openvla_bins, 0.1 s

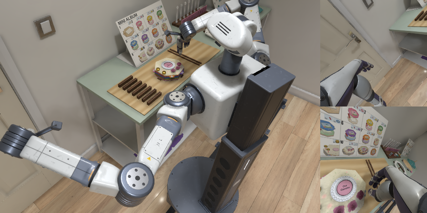R 118 -325 1400, -2 69 73, -2 -73 69, 7, tips 15 36 125, 23 58 125, 6 58 125, -10 40 66, -21 39 59. L -419 156 813, -1 69 72, 58 59 -55, 96, tips 15 12 123, 21 -106 124, 4 -106 125, -13 -107 122, -28 -104 102. Base. Camera 925, 1 -69 -72

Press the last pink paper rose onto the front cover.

129 129 128 128 128 128 20 128 128 128 128 128 128 128 128 128 128 128 128 128 128 128 128 128 128 128 128 128 255 128 128 128 128 128 128 128 128 128 128 128 128 128 128 128 128 128 128
